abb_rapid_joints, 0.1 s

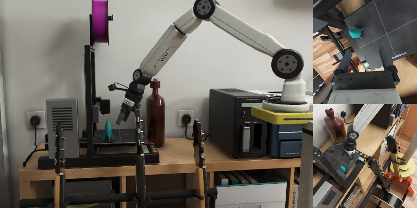R joints 35 50 88 23 19 146, 608 -318 167, 41 -13 -90, -36 -93 -2, 68. Camera 647 877 406, -14 -98 -15, -99 14 0
MoveAbsJ [34.8,50.2,87.9,22.7,18.8,146.4], vmax, fine, tool0;
g_MoveTo 68.0;

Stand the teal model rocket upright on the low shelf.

MoveAbsJ [32.3,51.0,83.4,14.1,21.9,157.3], vmax, fine, tool0;
